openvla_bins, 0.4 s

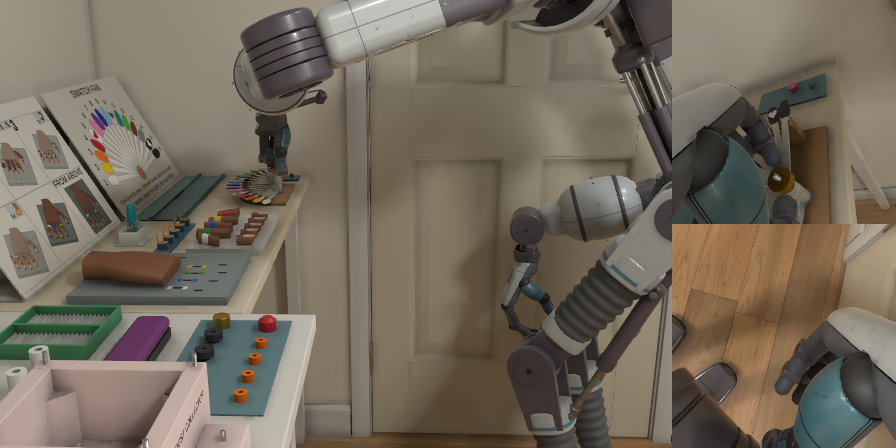R 499 250 1807, 60 80 -2, -71 54 46, 37, tips 21 29 153, 30 87 155, 6 87 154. L -139 -115 1725, 2 96 28, 34 26 -90, 18, tips 24 -31 133, 26 -85 135, 9 -54 91. Base. Camera 1204, -2 -96 -28

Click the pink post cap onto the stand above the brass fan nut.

128 128 128 128 128 128 79 128 128 128 128 128 128 128 128 128 129 119 126 127 130 128 29 128 125 128 129 131 128 128 128 128 128 128 128
